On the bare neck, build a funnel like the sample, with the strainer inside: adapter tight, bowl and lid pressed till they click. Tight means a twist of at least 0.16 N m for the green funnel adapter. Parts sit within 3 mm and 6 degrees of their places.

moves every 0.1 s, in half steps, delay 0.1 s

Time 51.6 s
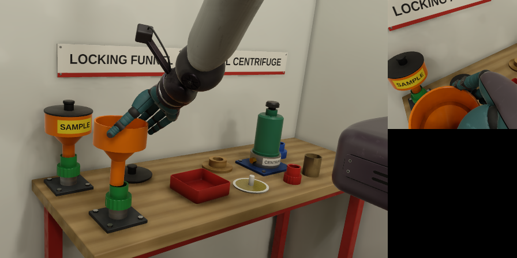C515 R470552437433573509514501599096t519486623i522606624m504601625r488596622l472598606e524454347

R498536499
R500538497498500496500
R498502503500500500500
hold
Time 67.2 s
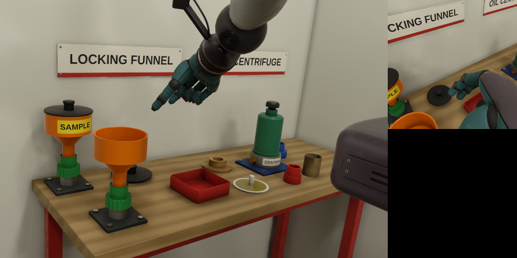C515 R490538439440578516523498597067t515507625i524587625m506591625r490540566l478539560e538440343

R605550598488542475500t500512500i500488500m500488500
R608556600486544475500i500495500m500488500
R610562601486544475500t500502500i500495500m500495500
R608564600483544476500t500502500m500495500
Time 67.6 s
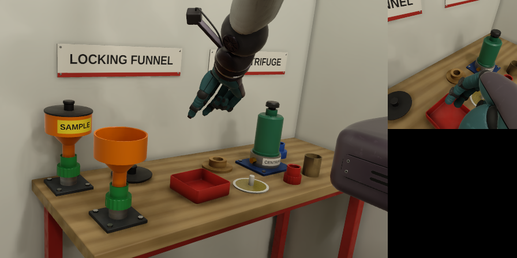C515 R508546456456587523545499589037t515522625i524572625m506575625r490540566l478539560e529444354

R606568599482544477500t500504499m500498499l500500499e445546623
R605570598481544479500t501516496i499492499m500492498r500501498l501500498e454548634
R603574597479544481500t500504499i500498500m500498500r500501500l501500499e462556642
R599576592478542482500t500496501i500502500m500500501e470568640
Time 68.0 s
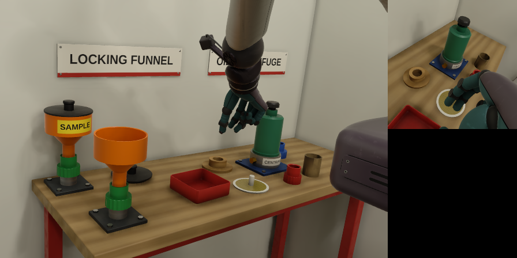C515 R524557472473594523565500576030t515525624i524570625m506571625r490540566l478539560e519451375

R586576580479536485500r500500501l500500501e479570627
R569570566481530489500t500494501
R547560545487520494500
R528546527t500499500
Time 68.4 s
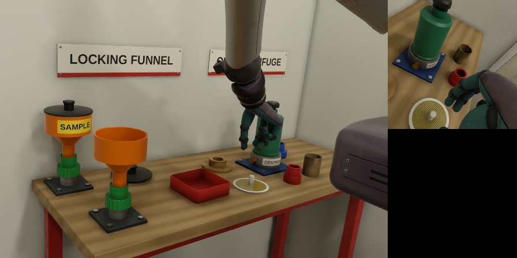C515 R542572489489598514583501556030t515525624i524570625m506570625r490540566l479539560e515463398

R514528512
R507512505
hold
hold
